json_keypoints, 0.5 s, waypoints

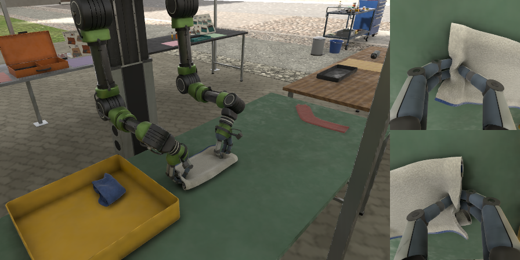R 457 -152 17, 1 8 -100, -18 -98 -8, 3, tips 0 -12 141, 12 8 142, -12 10 143. L 463 90 18, 1 -7 -100, 16 -98 7, 10, tips 0 14 142, 12 -13 144, -12 -13 144. Base. Camera 1155 -710 705, -65 60 -47, 69 73 -3
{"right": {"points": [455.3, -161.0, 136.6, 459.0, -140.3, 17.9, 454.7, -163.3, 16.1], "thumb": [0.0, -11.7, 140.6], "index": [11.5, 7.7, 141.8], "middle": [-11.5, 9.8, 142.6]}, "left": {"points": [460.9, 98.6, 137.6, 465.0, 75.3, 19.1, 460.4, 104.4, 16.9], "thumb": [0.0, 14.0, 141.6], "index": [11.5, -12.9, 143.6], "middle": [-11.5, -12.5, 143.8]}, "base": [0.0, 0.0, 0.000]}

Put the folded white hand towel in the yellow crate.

{"right": {"points": [456.6, -154.6, 134.1, 459.7, -136.3, 15.1, 456.0, -155.9, 13.7], "thumb": [0.0, 2.6, 135.6], "index": [11.5, -0.5, 140.0], "middle": [-11.5, 1.4, 139.6]}, "left": {"points": [461.9, 92.3, 134.3, 464.6, 74.2, 15.2, 461.5, 93.9, 13.9], "thumb": [0.0, -1.5, 135.6], "index": [11.5, -1.8, 139.5], "middle": [-11.5, -1.5, 139.8]}, "base": [0.0, 0.1, 0.000]}
